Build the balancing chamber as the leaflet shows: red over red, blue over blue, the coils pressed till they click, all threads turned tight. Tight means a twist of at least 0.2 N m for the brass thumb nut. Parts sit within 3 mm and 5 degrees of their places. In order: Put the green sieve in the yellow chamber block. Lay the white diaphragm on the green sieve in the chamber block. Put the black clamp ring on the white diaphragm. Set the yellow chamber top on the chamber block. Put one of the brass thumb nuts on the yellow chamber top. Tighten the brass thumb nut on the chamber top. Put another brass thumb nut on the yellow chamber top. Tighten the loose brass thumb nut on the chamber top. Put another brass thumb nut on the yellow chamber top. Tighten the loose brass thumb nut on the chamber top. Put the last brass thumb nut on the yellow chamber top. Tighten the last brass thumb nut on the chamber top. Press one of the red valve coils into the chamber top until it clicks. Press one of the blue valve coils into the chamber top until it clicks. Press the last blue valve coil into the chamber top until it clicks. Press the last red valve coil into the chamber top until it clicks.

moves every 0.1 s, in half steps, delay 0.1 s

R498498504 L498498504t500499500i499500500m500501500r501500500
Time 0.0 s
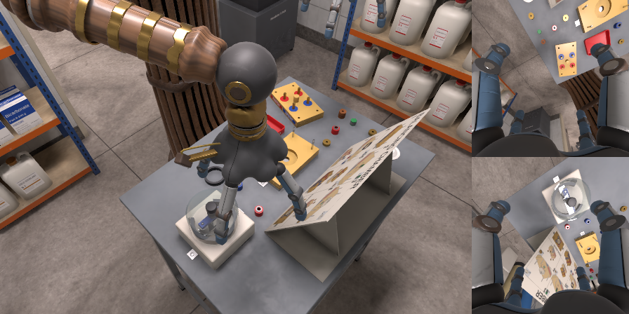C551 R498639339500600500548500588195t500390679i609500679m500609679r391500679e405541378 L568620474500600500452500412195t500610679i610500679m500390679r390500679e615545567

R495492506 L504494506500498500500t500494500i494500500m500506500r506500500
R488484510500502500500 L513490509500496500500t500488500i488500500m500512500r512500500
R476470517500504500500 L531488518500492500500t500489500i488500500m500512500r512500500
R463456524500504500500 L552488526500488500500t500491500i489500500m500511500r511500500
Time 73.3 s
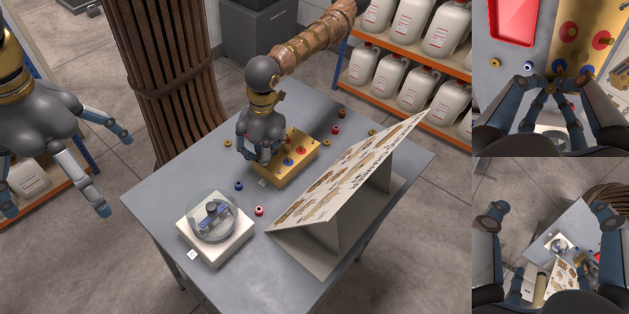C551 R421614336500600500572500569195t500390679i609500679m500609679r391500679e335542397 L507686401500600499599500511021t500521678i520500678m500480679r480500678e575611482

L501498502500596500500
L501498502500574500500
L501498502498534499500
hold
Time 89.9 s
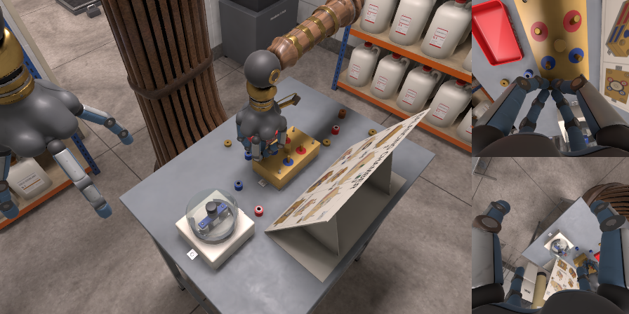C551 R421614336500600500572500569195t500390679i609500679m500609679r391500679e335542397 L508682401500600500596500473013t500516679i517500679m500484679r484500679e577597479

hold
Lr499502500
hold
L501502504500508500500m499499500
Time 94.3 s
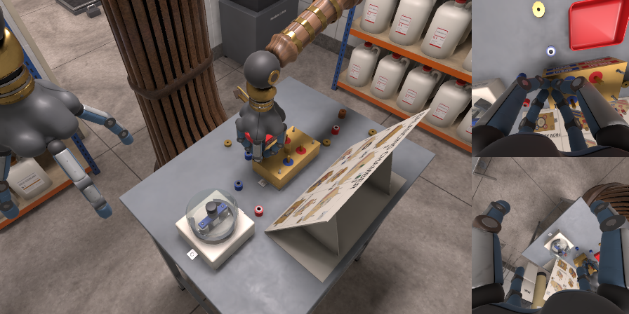C551 R421614336500600500572500569195t500390679i609500679m500609679r391500679e336542397 L508682401500600500512500599014t500516679i515502678m501483679r483500679e575578474

L499498504500408500500i501499501
L501500504500408500500
L501500504500408500500e498518499
L501498502500408500500
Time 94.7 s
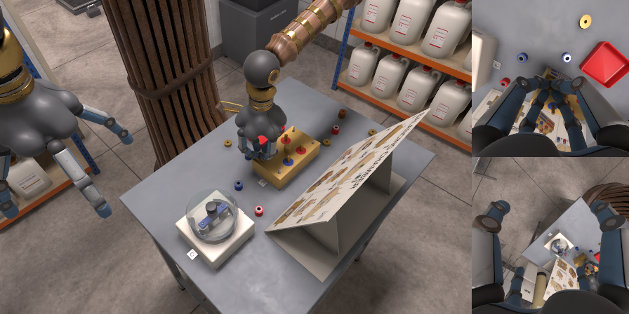C551 R421614336500600500572500569195t500390679i609500679m500609679r391500679e336542397 L508682401500600500452500587013t500516679i517500679m500483679r484500679e575579474

L499498502500408500500
L499500502500408500500
L499500504498408499500
L501498504498408499500
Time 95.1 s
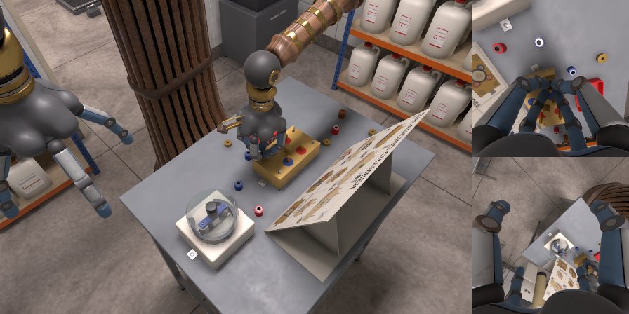C551 R421614336500600500572500569195t500390679i609500679m500609679r391500679e335542397 L508682401500600501406500534013t500516679i517500679m500483679r484500679e576581474

L501498504500408500500
L499498502500408500500
L499498502500408500500
L499498504500408500500
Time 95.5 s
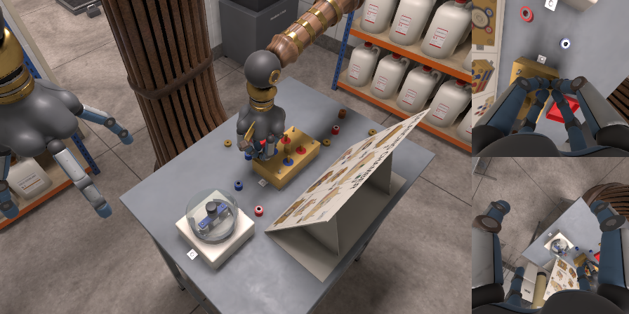C551 R421614336500600500572500569195t500390679i609500679m500609679r391500679e335542397 L508682401500600500410500456013t500516679i517500679m500483679r484500679e576583475

L499500504498408499500
L499500504498408499500
L499498502500408500500
L499498502500408500500e496520499
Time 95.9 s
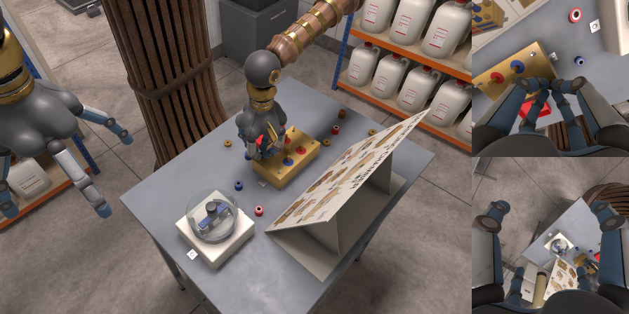C551 R421614336500600500572500569195t500390679i609500679m500609679r391500679e335542397 L508682401500600500461500408013t500516679i517500679m500483679r484500679e577584475

L499498502500410500500
L499500504500410500500
L499498504500408500500
L499498504500408500500
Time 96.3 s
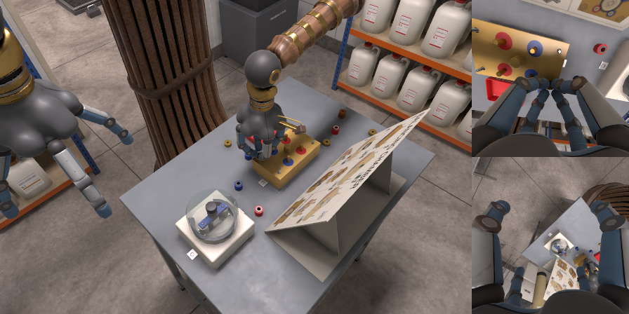C551 R421614336500600500572500569195t500390679i609500679m500609679r391500679e335542397 L508682401500600500531500405013t500516679i517500679m500483679r484500679e577588476

L501498502500408500500
L501500502500408500500
L499502502500408500500
L499508504500408500500
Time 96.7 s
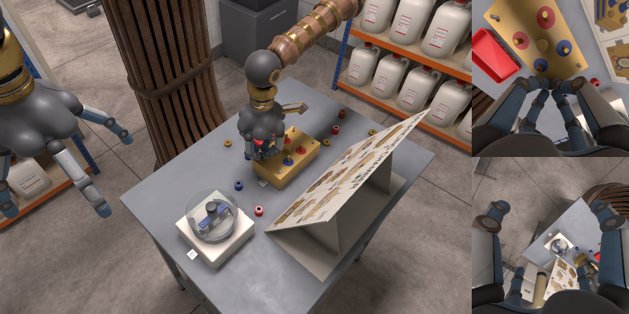C551 R421614336500600500572500569195t500390679i609500679m500609679r391500679e335542397 L508682401500600500586500448013t500516679i517500679m500483679r484500679e577590477

L499510504501414498500
L499506502500448500500
L499502502500484500500
L501502504500498500500
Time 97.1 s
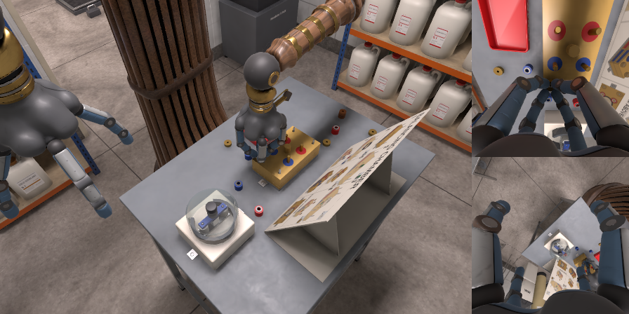C551 R421614336500600500572500569195t500390679i609500679m500609679r391500679e335542397 L508684401500600500600500502013t500516679i517501679m500483679r484500678e577594477

Lt500501500
L499502504500508500500i500499500
L499506504500540500500r500501501
L501510502500576500500
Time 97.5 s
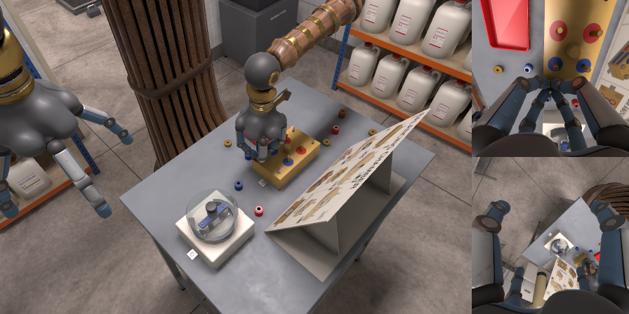C551 R421614336500600500572500569195t500390679i609500679m500609679r391500679e335542397 L508684401500600500600500503013t500516679i516501679m500483679r484500678e577594477

L501512504500592500500i499499500
L501512504500596500500m501501500r499499501
L501512504500596500500
L501512504500594500500
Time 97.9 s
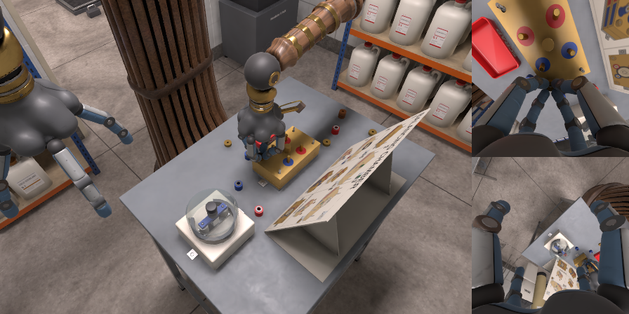C551 R420614336500600500572500569195t500390679i609500679m500609679r391500679e336542396 L508684401500600500583500444014t500517679i517499679m499483679r484501678e577590477

L501512504500594500500m501501500r498499501
L501512504500596500500
L501512504501596498500t500499501i498500500
L499512504501594498500e493502494
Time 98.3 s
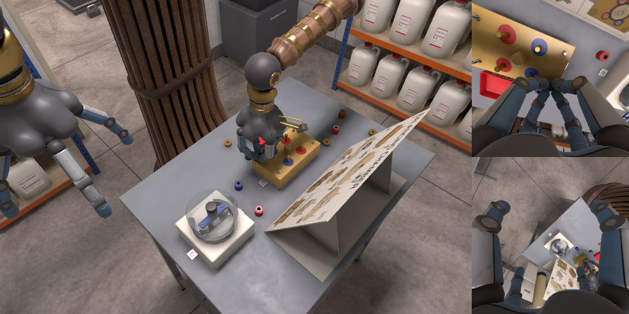C551 R420614336500600500572500569195t500390679i609500679m500609679r391500679e336542396 L508684401499600500525500403014t500517679i517499679m499483679r484501678e577587476

L501512504500594500500i499501500m502501500
L501512504499594502500r498498502
L501512504500594500500m502502500
L501512504500596500500
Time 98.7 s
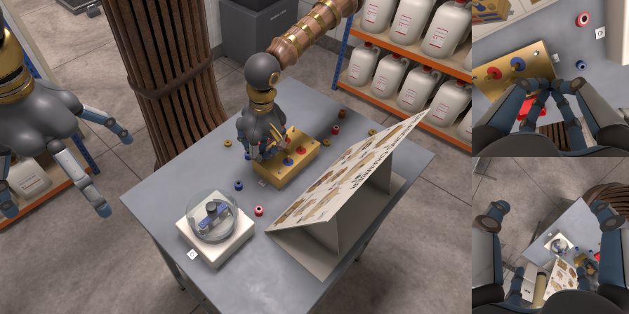C551 R421614336500600500572500569195t500390679i609500679m500609679r391500679e336542396 L508684401500600500456500410013t500516680i516500679m499483679r484500679e576585475

L501512504500596500500t500500499
L501514504500594500500i498501499
L501514504500594500500
L501514502500594500500t500500499
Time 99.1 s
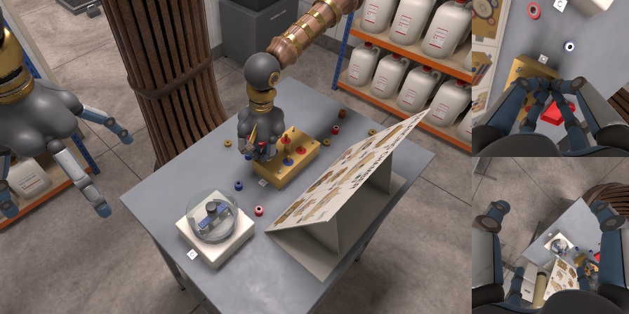C551 R420614336500600500572500569195t500390679i609500679m500609679r391500679e336542396 L508684401500600500408500461013t500516679i517500679m500484679r484500679e576583474

L499512502500596500500m502501499r497498501
L499512504500596500500
L499512504499594502500
L499512504500594500500t500500501
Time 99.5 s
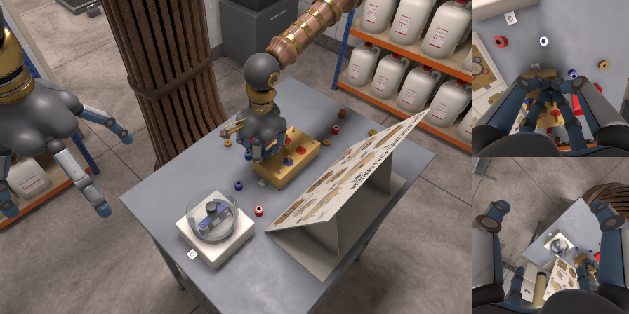C551 R421614336500600500572500569195t500390679i609500679m500609679r391500679e336542396 L508684401500600500405500531013t500516678i516501679m500484679r484500678e575580474

L499512504500596500500i498499500
L499512504500596500500r497498502
L501512504500594500500
L501512504502594501500
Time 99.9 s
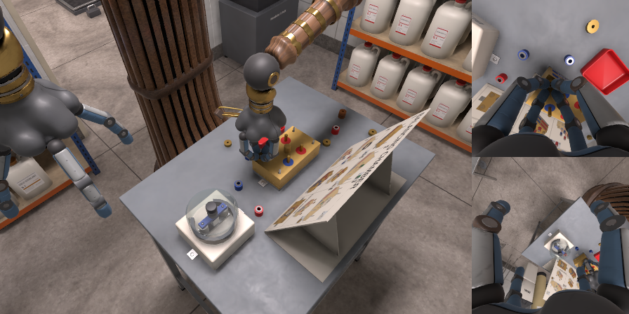C551 R420614336500600500572500569195t500390679i609500679m500609679r391500679e336542396 L508684401500600500441500581012t500516679i516501679m500484679r484500678e575579473

L501512504502594501500t500501500
L501510504500596500500i499499499
L501508504500596500500r498498502
L501504504500588500500m501501500
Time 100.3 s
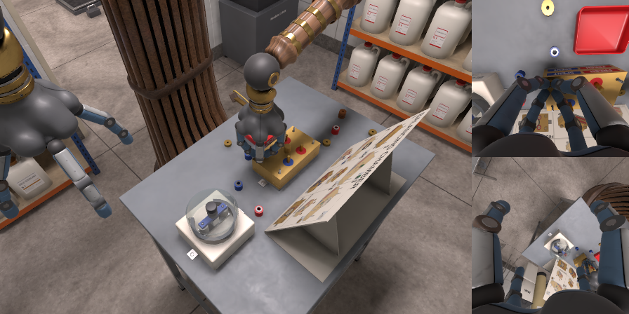C551 R421614336500600500572500569195t500390679i609500679m500609679r391500679e336542396 L508684401500600500518500598012t500516679i516500679m500484679r483500679e575577473

L501504504500554500500
L499504504500520500500
hold
hold
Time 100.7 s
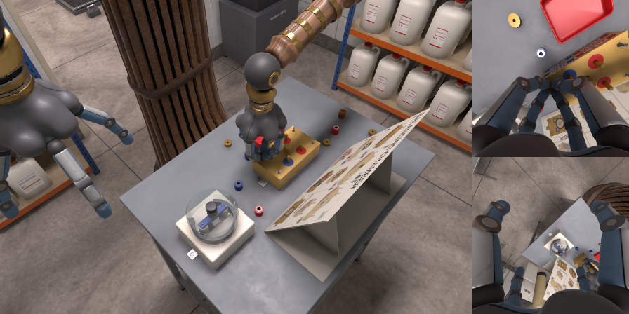C551 R421614336500600500572500569195t500390679i609500679m500609679r391500679e336542397 L508684401500600500556500583013t500516679i516500678m501484679r484500679e575577473

L499498504500462500500i501500501m500501500e497508497
L499492504500422500500r497497502
L501490502500410500500m499500500r498499501
L501492502500408500500m499499500r501501499
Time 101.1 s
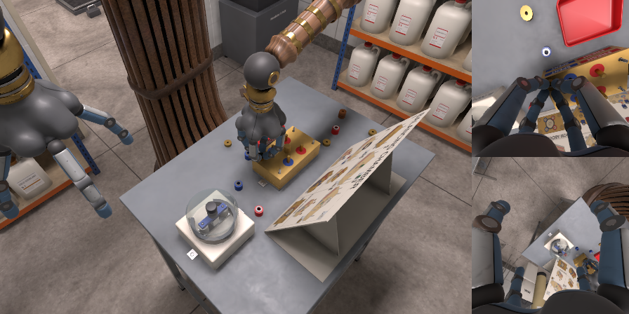C551 R421614336500600500572500569195t500390679i609500679m500609679r391500679e336542397 L508683401500600500530500596012t500516679i516500679m501485679r482498680e575577473

L499496504500408500500r502502498
L499498504500408500500
L499500502500408500500
L499500502500408500500e501514502
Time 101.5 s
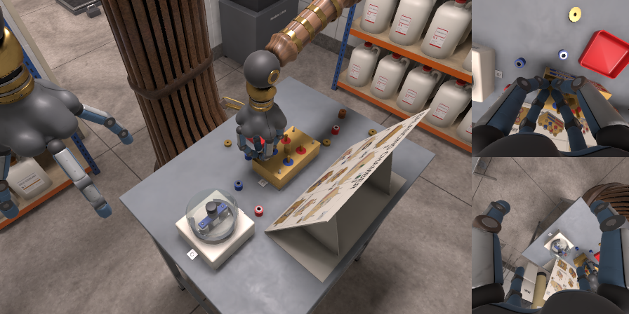C551 R421614336500600500572500569195t500390679i609500679m500609679r391500679e335542397 L508682401500600500460500592013t500517679i517500679m500484679r484499679e575577473

L499498504500408500500
L499498504500408500500
L499498502498408499500
L501498502498408499500
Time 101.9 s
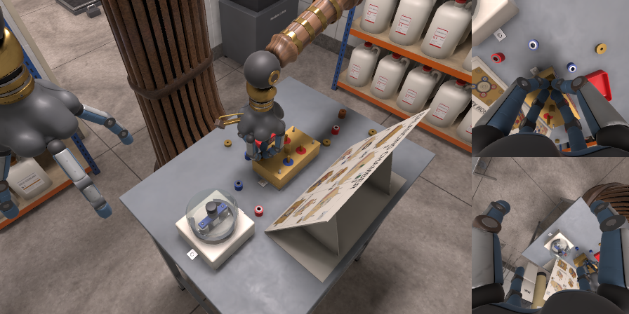C551 R421614336500600500572500569195t500390679i609500679m500609679r391500679e335542397 L508682401500600501410500543013t500517679i517500679m500484679r484500679e575579474

L501500504500408500500
L499500504500408500500
L499498502500408500500
L499498502500408500500
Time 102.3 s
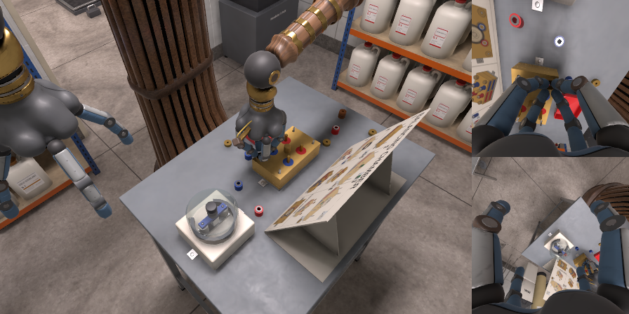C551 R421614336500600500572500569195t500390679i609500679m500609679r391500679e335542397 L508683401500600501404500473013t500517679i517500679m500484679r484500679e576580474

L499498504498408499500
L499498504498408499500
L501498502500408500500
L501500502500408500500e498516499
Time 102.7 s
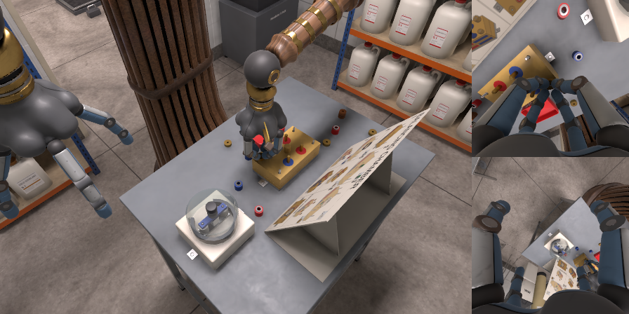C551 R421614336500600500572500569195t500390679i609500679m500609679r391500679e335542397 L508682401500600500445500416013t500517679i517500679m500484679r484500679e576581474

L499500504500408500500
L499498504500408500500
L499498502500408500500
L499500504500408500500
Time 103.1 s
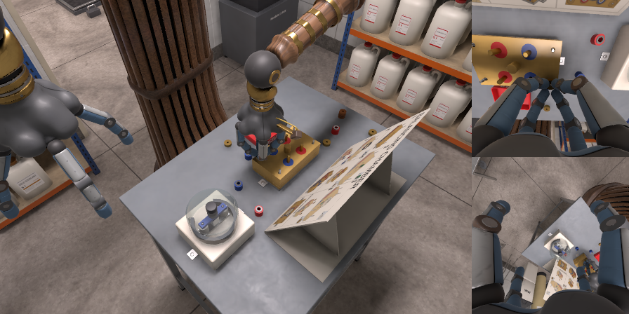C551 R421614336500600500572500569195t500390679i609500679m500609679r391500679e335542397 L508682401500600500514500401013t500517679i517500679m500484679r484500679e576583475

L499498504500408500500
L499498502500408500500
L499498502501408498500e496516499
L501502504501408498500
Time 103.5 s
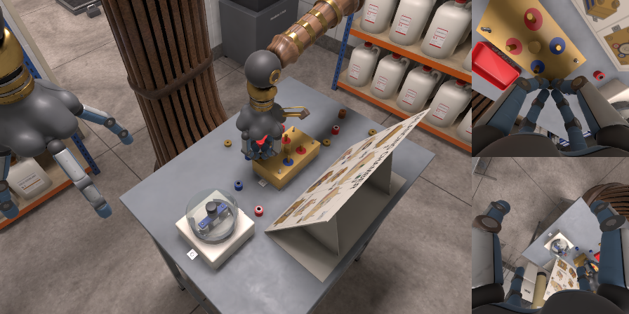C551 R421614336500600500572500569195t500390679i609500679m500609679r391500679e335542397 L508682401499600500575500434013t500517679i517500679m500484679r484500679e577585476

L499508504500408500500
L499510502500416500500
L499506502500448500500
hold
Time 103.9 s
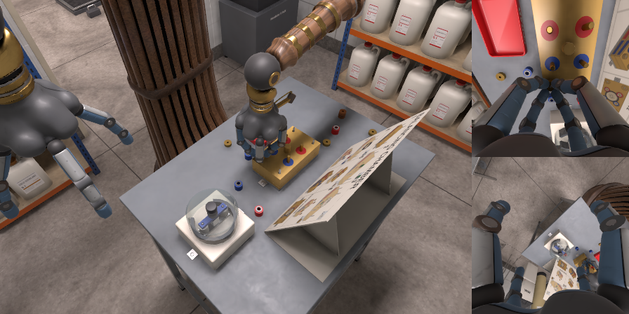C551 R421614336500600500572500569195t500390679i609500679m500609679r391500679e335542397 L508684401500600500600500497013t500517679i517500679m500484679r484499678e577589476

hold
Lm499500500r499501501
L501502502498508499500i499500499
L501506502498540499500r499502501
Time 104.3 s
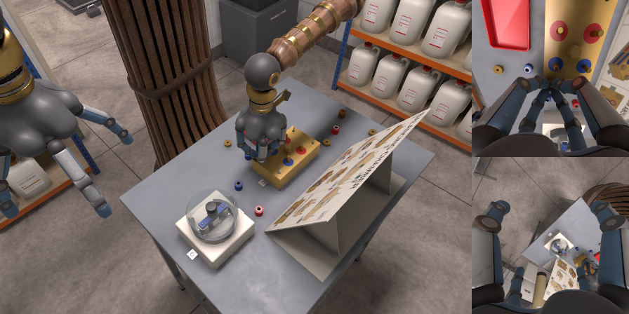C551 R421614336500600500572500569195t500390679i609500679m500609679r391500679e336542397 L508684401500600500600500505013t500517679i517500679m501484679r484499678e577590476

L501510504500576500500t500499500
L501512504500592500500
L501512504501594498500
L501512504501594498500m500499501r498500502
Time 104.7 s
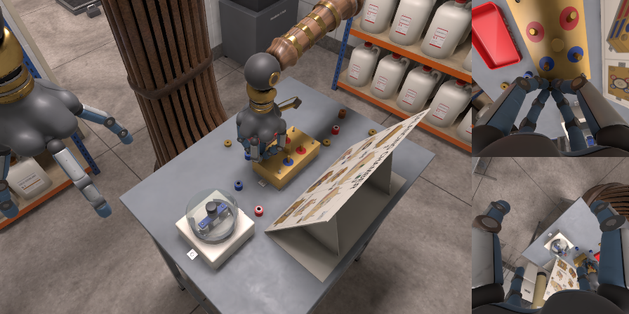C551 R420614336500600500572500569195t500390679i609500679m500609679r391500679e336542397 L508684401500600499591500459012t500516679i517499679m500484678r485501678e577588476

L501512502500596500500r497499502
L501512502500596500500
L501512504500594500500i498502500
L501512504501594498500r496499502
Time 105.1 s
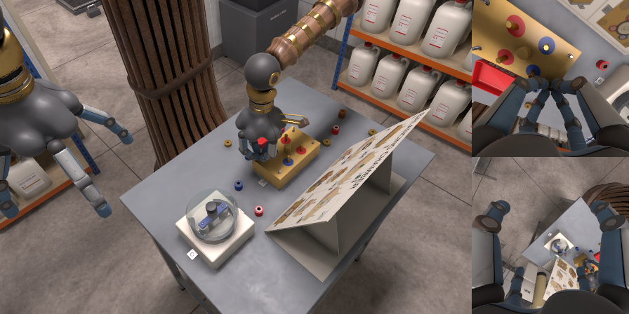C551 R420614336500600500572500569195t500390679i609500679m500609679r391500679e336542396 L508684401500600499542500409012t500516679i517499679m500484679r485501678e576585475

L501512502501594498500m500499501
L501512502500594500500i498503499
L501512504500596500500r496499503
L501512504500596500500m501499501
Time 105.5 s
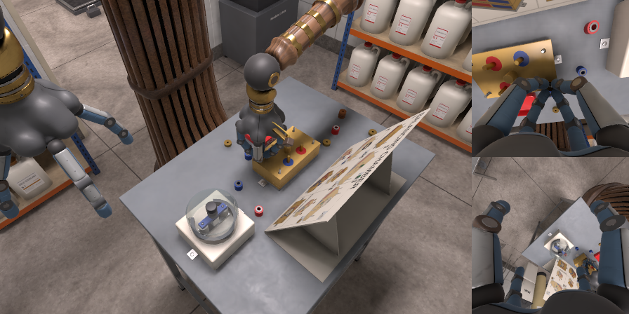C551 R421614336500600500572500569195t500390679i609500679m500609679r391500679e336542396 L508684401500600500482500402012t500516679i516499679m499484679r485501678e576582474

L501512502500594500500t500501500
L501512502500594500500r495498503
L501512504500596500500
L501512504500596500500
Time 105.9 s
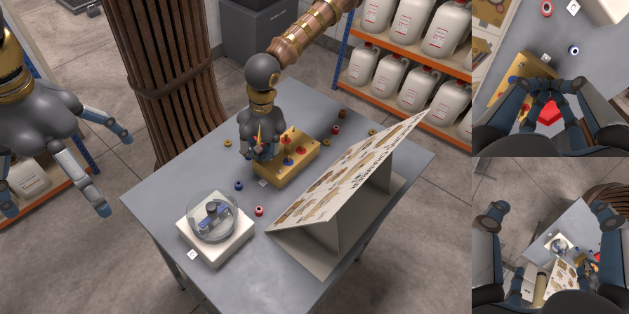C551 R420614336500600500572500569195t500390679i609500679m500609679r391500679e336542396 L508684401500600500416500445013t500516679i516501679m500484679r485500679e575580474

L499512504500594500500r494498503
L499512504500594500500i499501500m501498501
L499512504499594502500
L501512504499594502500
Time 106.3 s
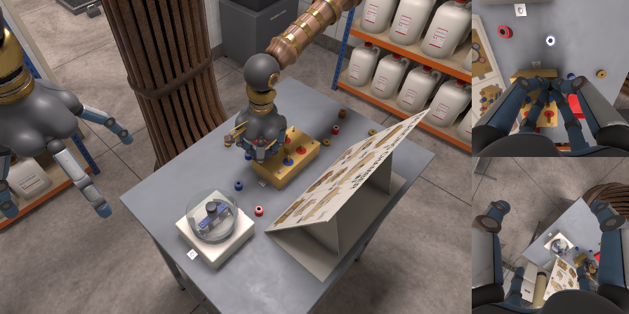C551 R421614336500600500572500569195t500390679i609500679m500609679r391500679e336542396 L508684401500600501401500514013t500517679i516500679m499484679r485501679e575579473

L501512504500596500500
L501514504500596500500m502498500r494497503
L501514504500594500500i500501500m503498500
L501512504500594500500t500499500r494497503
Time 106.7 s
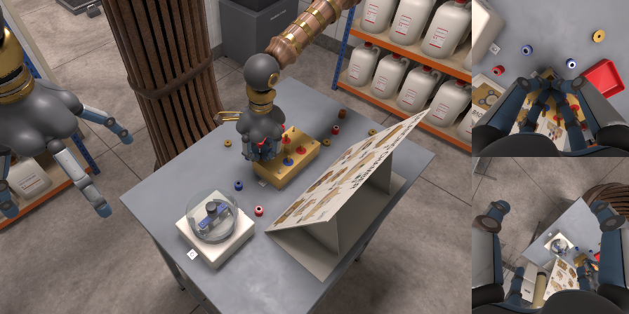C551 R420614336500600500572500569195t500390679i609500679m500609679r391500679e336542396 L508684401500600500434500575013t500517679i515500679m499484679r484501679e574577473

L501512504500596500500
L501514502499596502500m500501500r493496503
L501512502499594502500m499501500
L501512502500594500500i501503501m499502500
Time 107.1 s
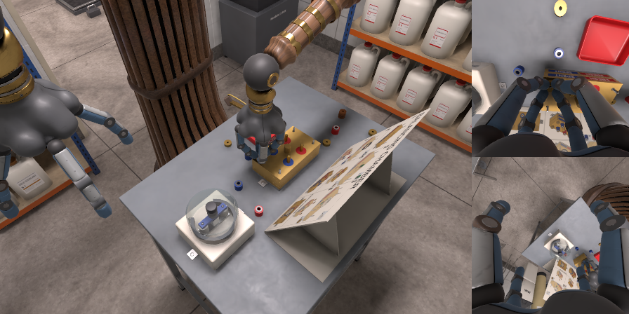C551 R420614336500600500572500569195t500390679i609500679m500609679r391500679e336542396 L507684401500600500500500600014t500516679i515499678m501482679r484502678e574576472

L503512505501588498500
L505510504500556500500i503505502r501498500
Lt500501501r503499500
Lm501503499r505500499
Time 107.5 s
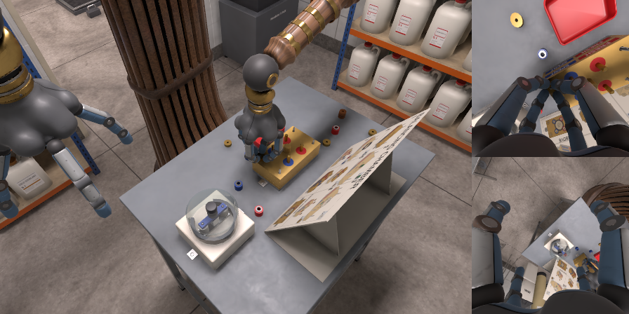C551 R420614336500600500572500569195t500390679i609500679m500609679r391500679e336542396 L507685401500600500555500584013t500515678i516501679m499482680r477497682e574576472

L504510501498502499500i501500500r505501498
Lt500502501r506502497
Li500499500m500503499r506502497
L503508503t500505501i502499500m500501499r504502497
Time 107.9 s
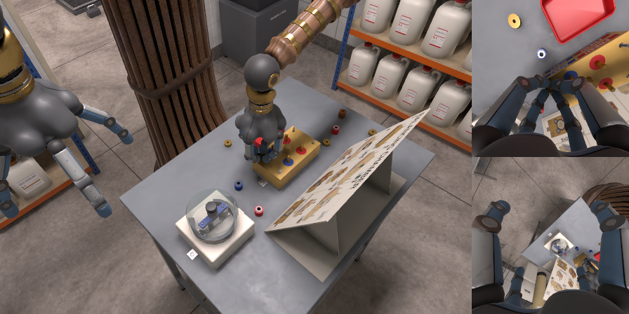C551 R420614336500600500572500569195t500390679i609500679m500609679r391500679e336542396 L507685401500600500556500583013t500516678i518502679m500483679r479498681e574576472

L503502503t500511501i508498499m500494498r498502496
L503494503500496500500t500514501i512498499m500491498r495502496
L501490504500462500500t500511500i510499499m500490499r493502497
L499488504500426500500t500502500i504500501m500494501r495500501
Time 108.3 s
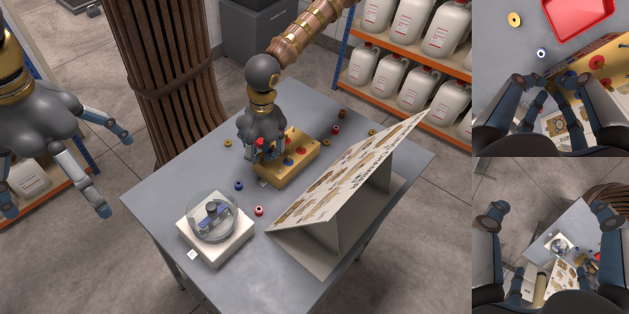C551 R421614335500600500572500569195t500390679i609500679m500609679r391500679e336542396 L508685401500600500555500584027t500525679i523500678m500479677r479500677e574576472

L499492504500410500500t500498500i499500501e497508497
L499496502500408500500t500497500m500500501e497512497
L499502502500426500500t500498500r500500501
L499512504500462500500
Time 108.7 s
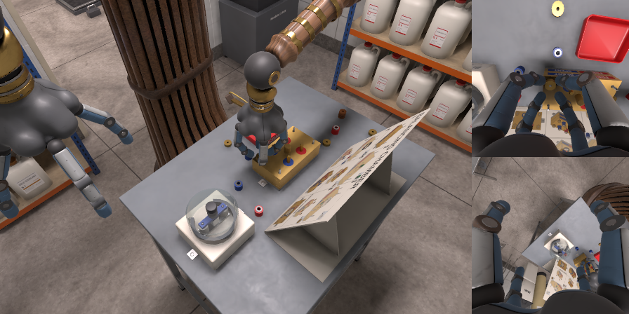C551 R420614336500600500572500569195t500390679i609500679m500609679r391500679e335542397 L508683401500600500487500599035t500527679i527500679m500473678r474500678e575576473

L499518504
L499520502
L501514502
L501506502
